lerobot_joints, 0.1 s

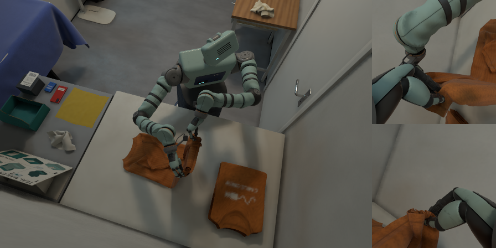R joints 65 63 -12 98 63 -76 79, 689 -309 300, 59 29 -75, 80 -33 50, 0, tips 13 30 105, 18 43 106, 3 42 106. L joints 117 13 -54 79 80 -93 53, 525 -208 300, 46 3 -89, -49 84 -22, 2, tips 12 -27 105, 18 -42 105, 1 -42 106. Torso joints 152. Base. Camera 896 -350 1315, -40 11 -91, 24 97 1
{"right_j1.pos": 65.3, "right_j2.pos": 63.0, "right_j3.pos": -12.5, "right_j4.pos": 98.2, "right_j5.pos": 62.9, "right_j6.pos": -75.9, "right_j7.pos": 79.0, "right_grip.pos": 0, "right_thumb_x.pos": 12.6, "right_thumb_y.pos": 29.8, "right_thumb_z.pos": 104.9, "right_index_x.pos": 17.8, "right_index_y.pos": 42.6, "right_index_z.pos": 105.7, "right_middle_x.pos": 3.5, "right_middle_y.pos": 42.3, "right_middle_z.pos": 106.1, "left_j1.pos": 117.3, "left_j2.pos": 13.4, "left_j3.pos": -53.9, "left_j4.pos": 79.1, "left_j5.pos": 80.0, "left_j6.pos": -92.5, "left_j7.pos": 52.7, "left_grip.pos": 2, "left_thumb_x.pos": 12.4, "left_thumb_y.pos": -27.4, "left_thumb_z.pos": 105.3, "left_index_x.pos": 17.9, "left_index_y.pos": -41.7, "left_index_z.pos": 105.4, "left_middle_x.pos": 1.3, "left_middle_y.pos": -41.9, "left_middle_z.pos": 105.8, "t1.pos": 152.3, "forward.pos": 0.0, "left.pos": 0.0, "turn_left.pos": 0.0}

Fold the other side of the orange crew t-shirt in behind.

{"right_j1.pos": 62.5, "right_j2.pos": 64.7, "right_j3.pos": -10.2, "right_j4.pos": 99.3, "right_j5.pos": 63.9, "right_j6.pos": -74.0, "right_j7.pos": 78.7, "right_grip.pos": 0, "right_thumb_x.pos": 14.8, "right_thumb_y.pos": 54.5, "right_thumb_z.pos": 94.1, "right_index_x.pos": 15.9, "right_index_y.pos": 25.2, "right_index_z.pos": 97.5, "right_middle_x.pos": 4.0, "right_middle_y.pos": 33.7, "right_middle_z.pos": 101.4, "left_j1.pos": 118.7, "left_j2.pos": 11.3, "left_j3.pos": -54.5, "left_j4.pos": 77.3, "left_j5.pos": 79.6, "left_j6.pos": -93.0, "left_j7.pos": 53.3, "left_grip.pos": 0, "left_thumb_x.pos": 15.6, "left_thumb_y.pos": -54.2, "left_thumb_z.pos": 94.4, "left_index_x.pos": 15.2, "left_index_y.pos": -25.3, "left_index_z.pos": 97.2, "left_middle_x.pos": 3.8, "left_middle_y.pos": -32.5, "left_middle_z.pos": 100.7, "t1.pos": 152.3, "forward.pos": 0.1, "left.pos": 0.0, "turn_left.pos": 0.0}
